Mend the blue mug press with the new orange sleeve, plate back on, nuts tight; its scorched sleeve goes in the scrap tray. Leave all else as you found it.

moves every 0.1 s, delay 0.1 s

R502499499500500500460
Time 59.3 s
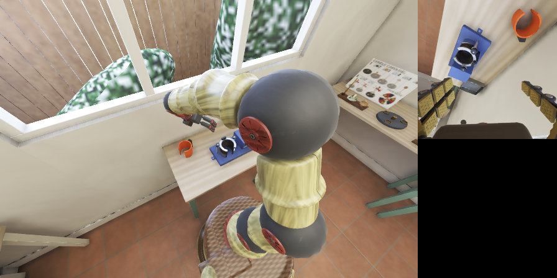C554 R499647379532586540412511546132e532533280

R503500499501505503460
R504502498503513507460
R505504497506524512500
R507507496509534517500
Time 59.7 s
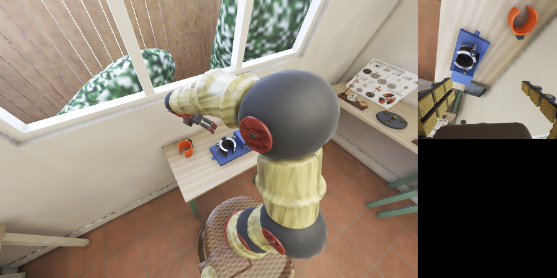C554 R500648379531587538422501563128e532533280

R508509496510540519460
R510509496510543520460
R509509496510544520460
R509509495510545519460
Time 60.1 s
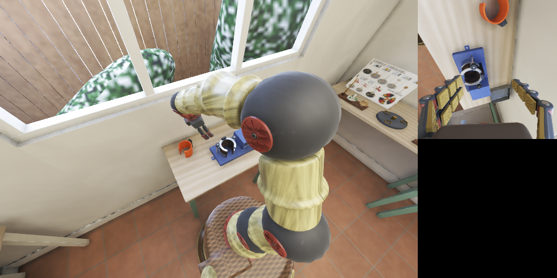C554 R503652378528590534468476592099e533534280

R509510495509545518460
R509509495508545518460
R509510496508546518460
R509509496508546517500
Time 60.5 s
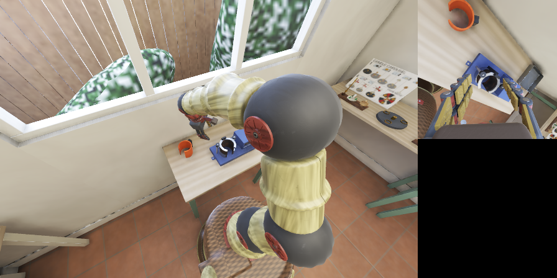C554 R506657376525593528538464585062e534535281

R509510495507546516500
R509509495507547515500
R509509496506547514500
R509509496506547514500
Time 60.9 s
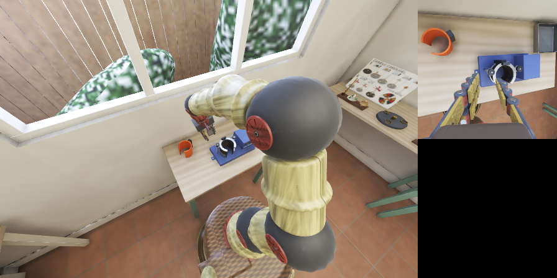C554 R509662374520595522592474528035e535536282

R509510496505548514500
R509510495505548513500
R509509495504548512500
R509509495504548511500
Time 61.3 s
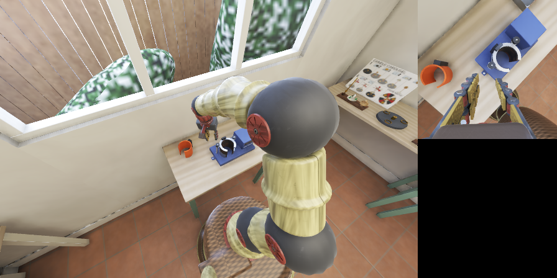C554 R513667372516597516591492459036e536538283

R508509496503549511500
R508509496503549511500
R509510495503549510500
R509509495502549509500
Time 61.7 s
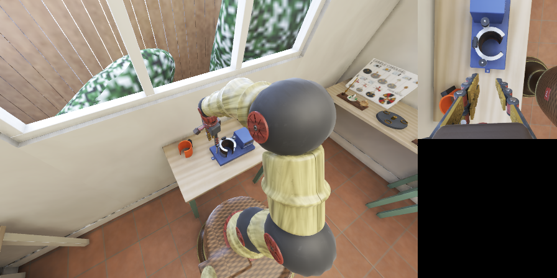C554 R516672371511599511541506409035e537539285

R509509495501549508500
R509509496500549507500
R508509496500549507500
R508509496500549507500
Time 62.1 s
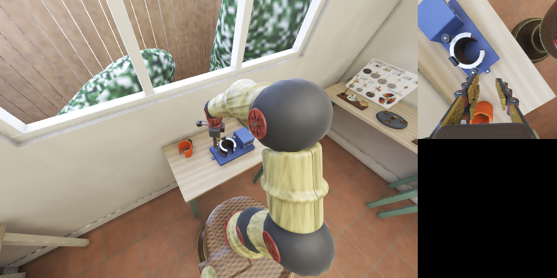C554 R518675369507600506479507402035e538540287

R508509495499548506500
R509509495498547505500
R507508496498540504500
R505506497499530503500
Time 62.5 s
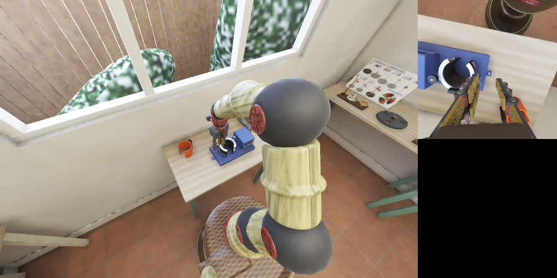C554 R522680367501600501417501444035e539542290

R503502498499518501500
hold
hold
hold
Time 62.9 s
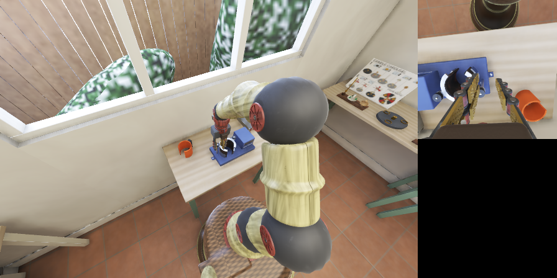C554 R522681367500600500409500458035e540542291

hold
hold
R502497498
hold
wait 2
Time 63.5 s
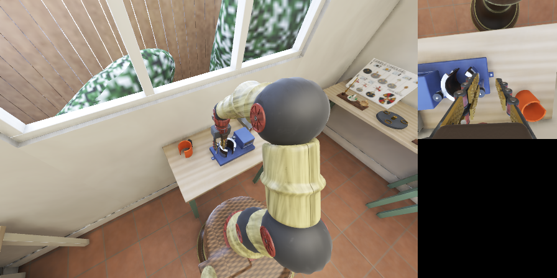C554 R522681367500600500410500457036e540542290

R500500501
R500502506
R500505513501501500500
R500509522
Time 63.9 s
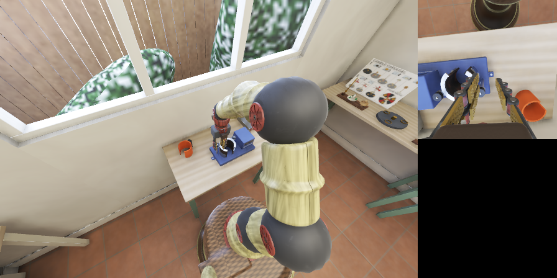C554 R522681368500600500410500457035e539542292

R500513527500501500500
R500514526500501500500
R501514520
R501514510501501501500
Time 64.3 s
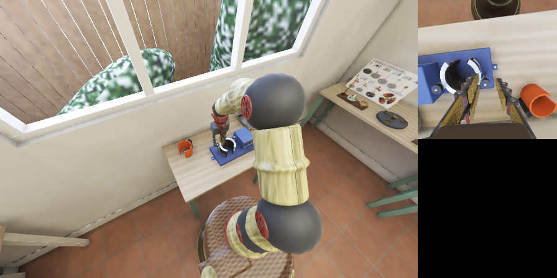C554 R522687378500600499409500459036e538547302

R500515503
R500514499
R500511499
hold
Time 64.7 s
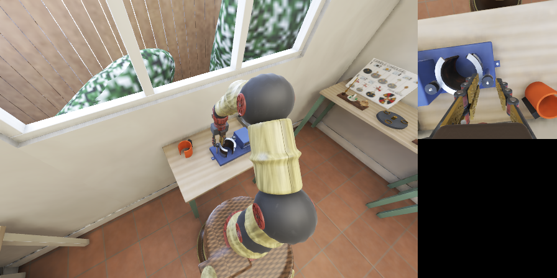C554 R522694381500600500409500460035e537551309

R501500499
R501498499
R501499499500500500464
hold
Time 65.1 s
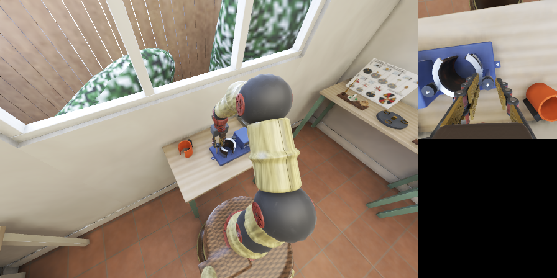C554 R522695381500600500409500459036e537551308

hold
hold
hold
hold
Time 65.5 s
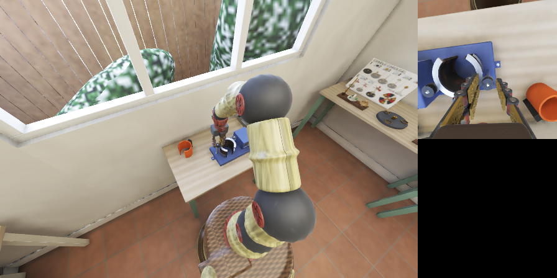C554 R522695381500600500409500459034e537551309

hold
hold
hold
hold
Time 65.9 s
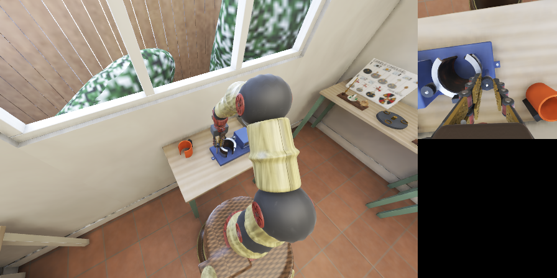C554 R522695381499600500409499460023e537551309

hold
hold
R502498499500475499500
R502498499501450499500
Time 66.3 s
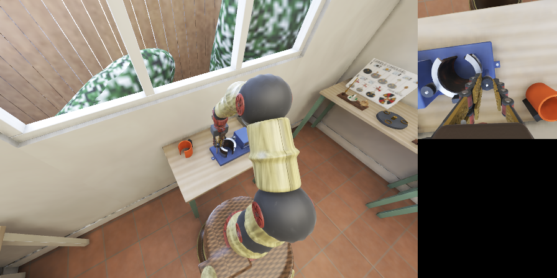C554 R522695381499600500409499460023e537551309

R502498499501439499500
R501498500501438499500
R501498500501437499500
R501498500501438499500
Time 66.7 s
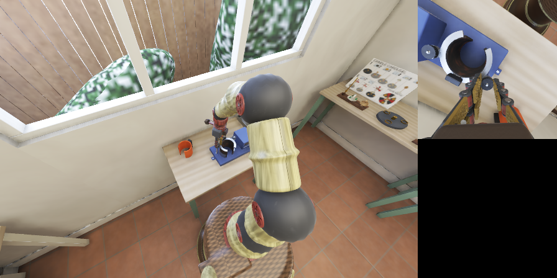C554 R522695381499600499464499407023e537551309

R501498500501438499500
R501498500501438499500
R501498499501439499500
R501498499501439500500
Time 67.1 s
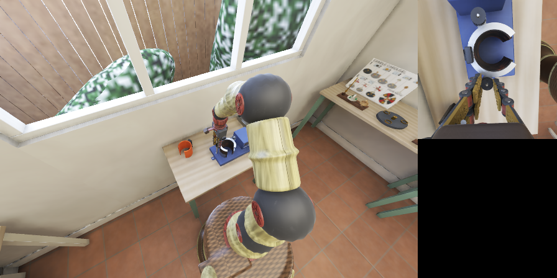C554 R522695381500600499552500414023e537551309

R501498499501438500500
R501498499500438499500
R500498499500439499500
R500498499500439499500
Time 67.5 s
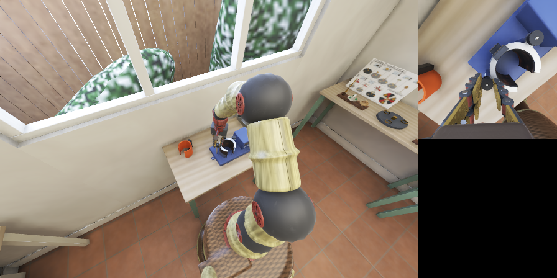C554 R522695381500600500600500498023e537551309

R500498499500438499500
R501498499501438499500
R501498498501438499500
R501498498501438499500
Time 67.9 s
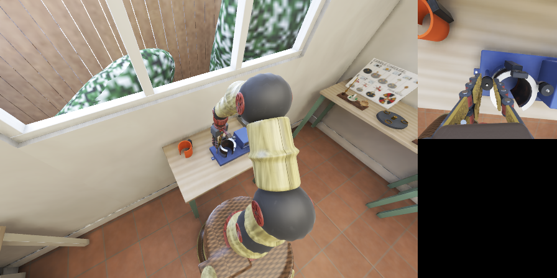C554 R522695381499600500564501577023e537551309

R501498498501439498500
R501498498501439498500
R501498498501438499500
R501498498501438500500
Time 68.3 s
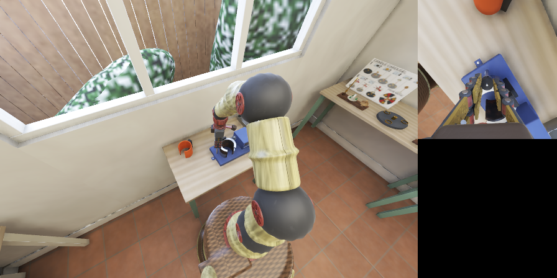C554 R522695381500600500492500600023e537551309

R501498498501438499500
R502498498501439499500
R502498498501443500500
R502498499500450500510
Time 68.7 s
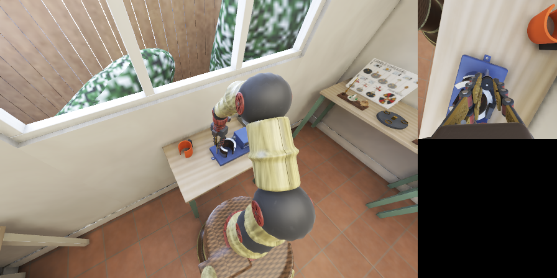C554 R522695381500600500417500555023e537550309

R502498499500465499500
R502498499501479500500
R502498499501490500500
hold
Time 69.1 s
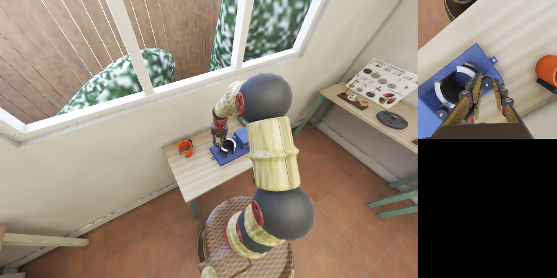C554 R522695381499600500400499503028e537550309

hold
hold
hold
hold
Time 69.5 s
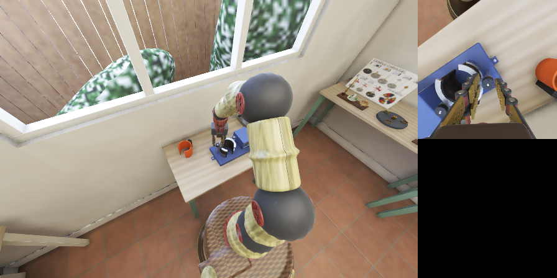C554 R522695381500600500400500502033e537550309

R500498499500525500500
R500498499500550501500
R501499499500561501500
R501499499499561501500
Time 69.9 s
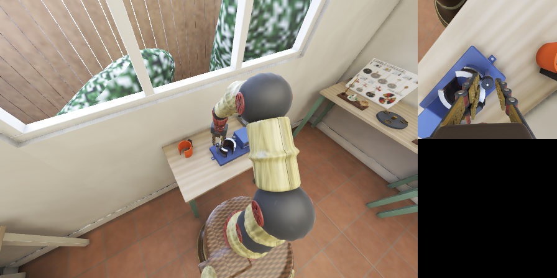C554 R522695381500600501411499546033e537550309

R501499499499561501500
R501498499500562500500
R501499499500562500500
R500498499500561501500
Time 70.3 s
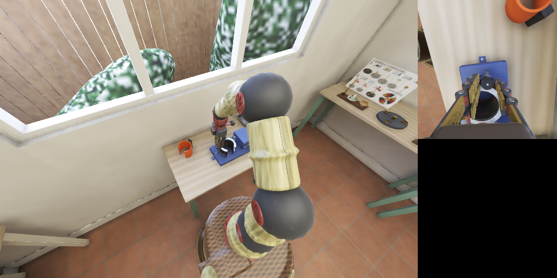C554 R522695381500600500481500598033e537550309

R500499499500561501500
R501498499500562501500
R501499499500562500500
R500498499500561500500
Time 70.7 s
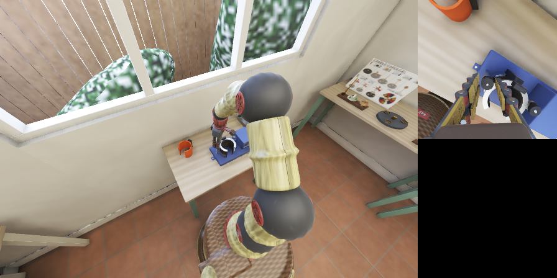C554 R522695381500600500565500576033e537550309

R500499499500561501500
R501498499500562501500
R501499499500562501500
R500498499500561501500
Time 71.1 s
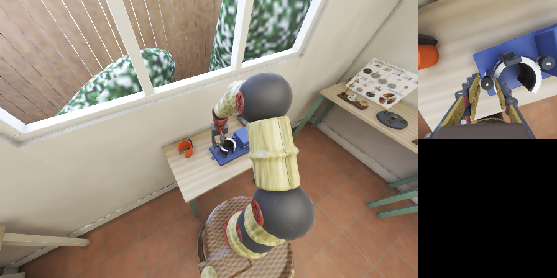C554 R522695381500600500600500497033e537550309

R500499499500561501500
R501498499500561501500
R501499499500562501500
R501498499500562501500
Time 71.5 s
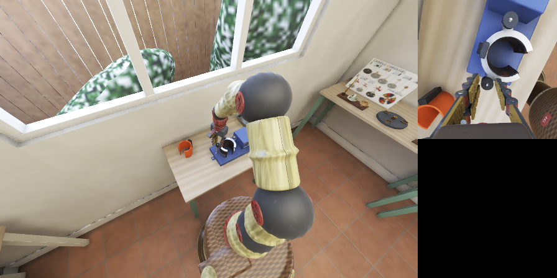C554 R522695381500600500561500420033e537550309

R500499499500561501500
R500498499500561501500
R501499499500562501500
R501498499500561501500
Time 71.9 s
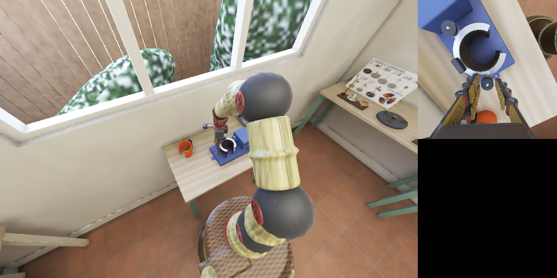C554 R522695381500600500475500403033e537550309

R501499499500556500500
R500498499500549500485
R500499499500536500500
R500498499500522501500
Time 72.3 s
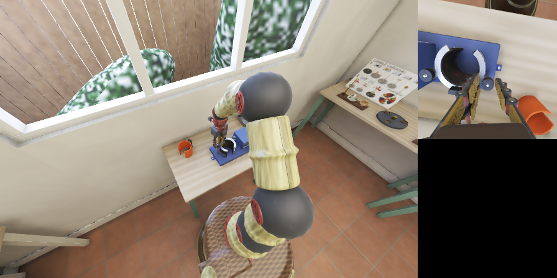C554 R522695381500600500419500442033e537550309

R501498499500510501500
hold
hold
hold
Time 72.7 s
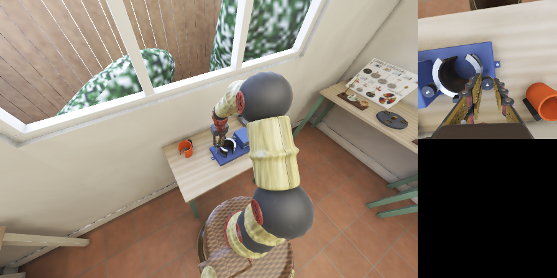C554 R522695381499600500408499460024e537550309

hold
R501499499500475499500
R501499499500450499500
R501499499500439499500
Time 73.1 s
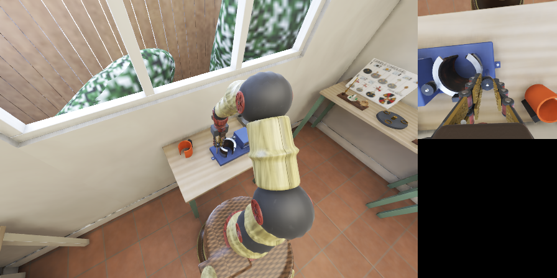C554 R522695381500600500421500439023e537550309

R501499499501439499500
R501499499501438499500
R501499499501438499500
R501499499501438499500
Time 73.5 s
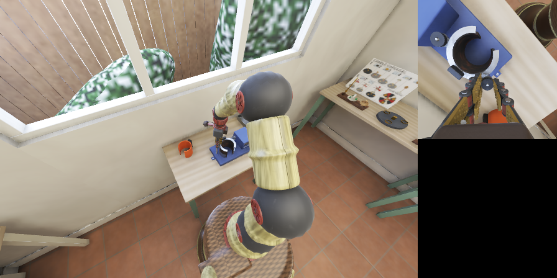C554 R522695381500600500487500401023e537550309

R501499499501439499500
R501499499500439499500
R501499499500438499500
R501499498500438499500
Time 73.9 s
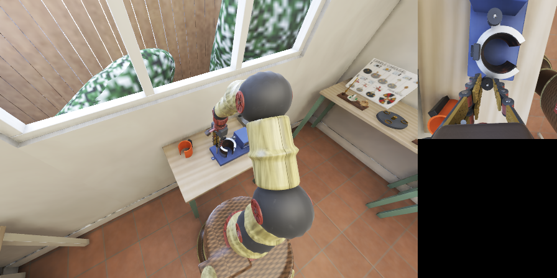C554 R522695381500600500569500428023e537550309

R501499498500438499500
R501499498500439499500
R501499498500439499500
R501499498500438499500
